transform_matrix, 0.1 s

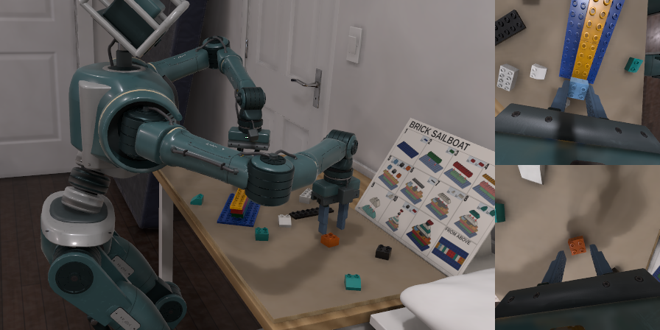R 498 -257 61, 1 2 -100, 96 29 1, 46. L 366 41 99, 0 1 -100, -92 39 0, 31. Base. Camera -65 -1416 650, 27 91 -33, 96 -27 5
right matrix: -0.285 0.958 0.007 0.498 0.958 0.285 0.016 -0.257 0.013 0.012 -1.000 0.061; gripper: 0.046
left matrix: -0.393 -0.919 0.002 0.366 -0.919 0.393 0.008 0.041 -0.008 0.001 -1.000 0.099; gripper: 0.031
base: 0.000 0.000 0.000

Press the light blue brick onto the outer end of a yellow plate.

right matrix: -0.284 0.959 0.008 0.498 0.959 0.284 0.015 -0.257 0.012 0.012 -1.000 0.061
left matrix: -0.407 -0.913 -0.002 0.361 -0.913 0.407 -0.002 0.032 0.003 0.001 -1.000 0.093; gripper: 0.021
